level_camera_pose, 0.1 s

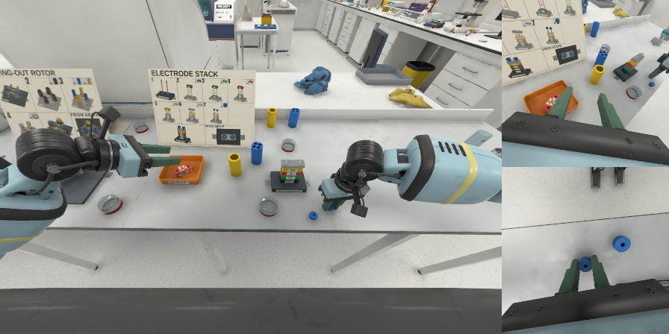R 252 479 257, 0 100 -1, -99 0 -12, 22. L -218 318 323, 59 57 57, 70 0 -72, 48. Base. Head 0 49. Camera 498, 0 75 66, 100 0 0
R563620314500600499401500488022 L446580331559557557570500428048 B500500500 E500500

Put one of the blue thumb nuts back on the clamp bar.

R563619314500600499401500487000
